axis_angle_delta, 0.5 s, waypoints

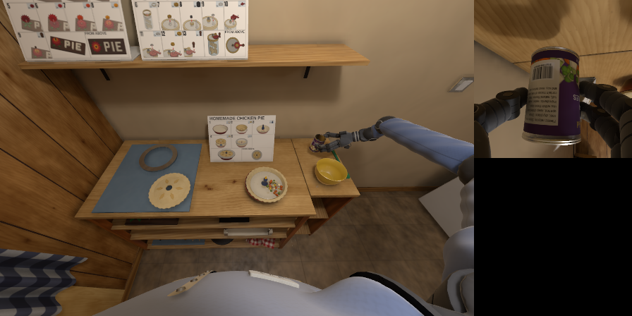R 895 -538 115, 29 80 -53, -94 35 0, 59, tips 0 -41 176, 15 40 178, -15 41 178. Base. Head 0 49. Camera 136 -11 836, 66 0 -75, 0 -100 -1

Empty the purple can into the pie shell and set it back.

position: 0.6 -0.7 -5.3; rotation: -0.73 0.22 -0.65 0.9; gripper: 4.4; thumb: 0.0 2.1 -0.6; index: 0.0 -1.7 -0.3; middle: 0.0 -1.7 -0.4
base: 0.0 0.0 0.0
head: 0.0 -0.1
